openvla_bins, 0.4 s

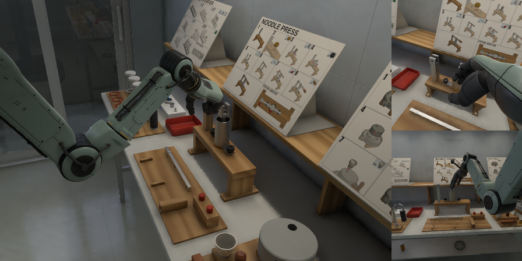R 15 -70 1110, -18 60 78, 93 -17 34, 37, tips 20 28 149, 31 83 150, 8 84 150, -13 48 80. Camera 746, 2 -87 -49

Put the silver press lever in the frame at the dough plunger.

90 183 155 125 130 126 46 129 139 126 127 121 127 128 122 126 128 128 127
